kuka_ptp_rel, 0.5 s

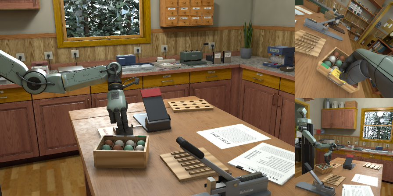R joints -68 47 53 -40 -102 100, 461 572 109, 10 7 -99, 79 -61 3, 0, tips 20 48 149, 31 65 150, 8 63 150, -14 52 67. Torso joints 708. Base. Camera 1467 -41 574, -77 57 -27, 60 80 -2

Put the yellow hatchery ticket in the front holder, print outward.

PTP_REL {A1 0.59, A2 4.95, A3 -10.91, A4 1.57, A5 1.55, A6 0.68}
